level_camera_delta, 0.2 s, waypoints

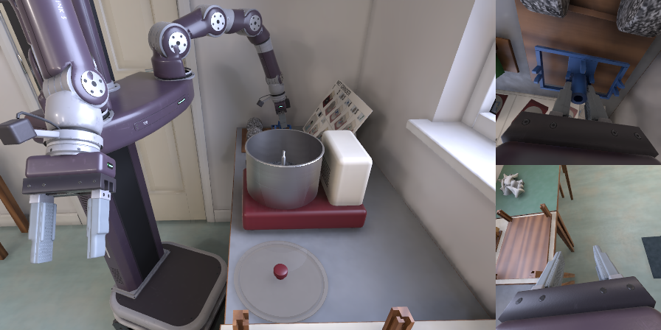R -234 278 244, 7 71 -70, -99 0 -10, 56. L 158 552 1237, 22 98 0, 0 0 100, 28. Base. Camera 628, -1 53 85, 100 2 0

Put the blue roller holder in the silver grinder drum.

R500500501 L500496500500500500490 B499500500
